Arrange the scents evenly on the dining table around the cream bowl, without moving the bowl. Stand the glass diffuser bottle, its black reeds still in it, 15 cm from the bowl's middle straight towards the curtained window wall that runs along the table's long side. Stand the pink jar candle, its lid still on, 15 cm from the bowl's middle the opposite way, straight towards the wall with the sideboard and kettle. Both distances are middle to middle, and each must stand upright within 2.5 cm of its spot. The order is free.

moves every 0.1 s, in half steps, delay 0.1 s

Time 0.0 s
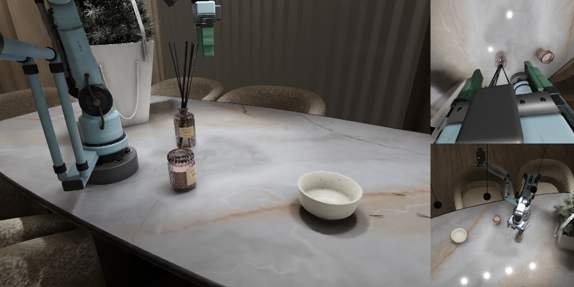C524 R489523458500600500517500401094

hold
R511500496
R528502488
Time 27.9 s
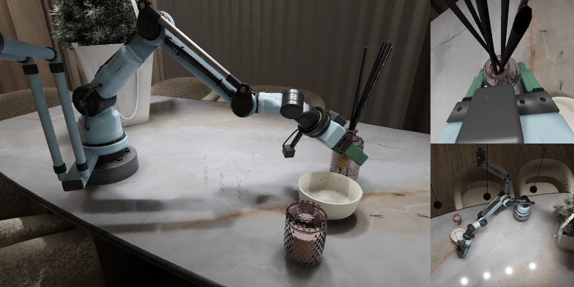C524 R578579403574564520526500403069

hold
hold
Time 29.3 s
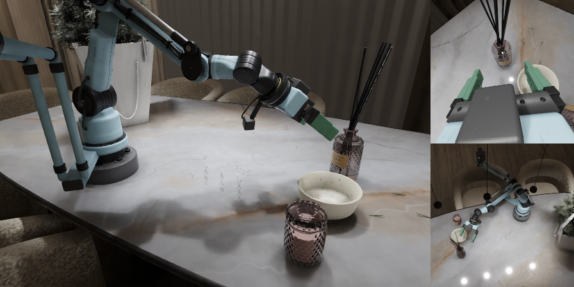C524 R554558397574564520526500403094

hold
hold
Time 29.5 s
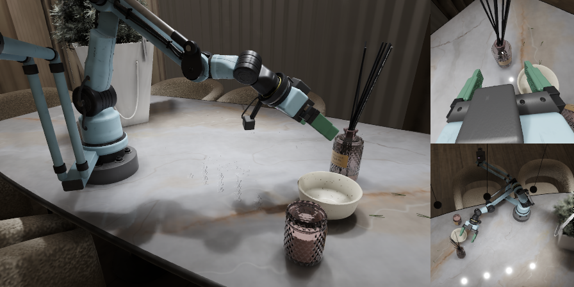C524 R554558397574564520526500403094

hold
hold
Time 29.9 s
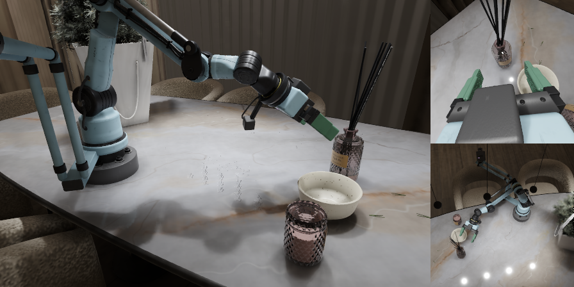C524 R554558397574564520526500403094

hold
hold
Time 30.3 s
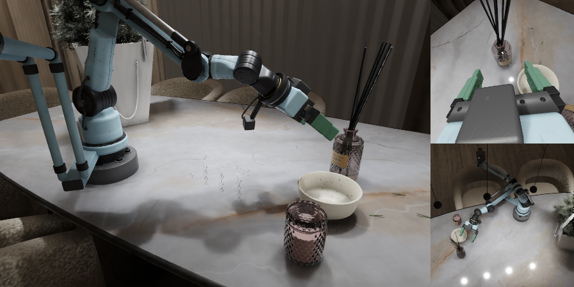C524 R554558397574564520526500403094

hold
hold
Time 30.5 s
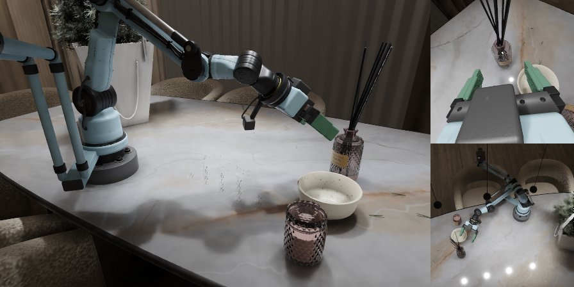C524 R554558397574564520526500403094

hold
hold
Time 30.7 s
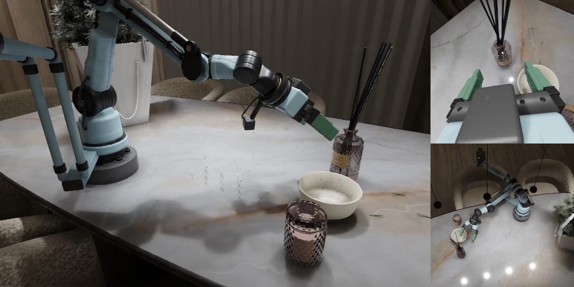C524 R554558397574564520526500403094

done
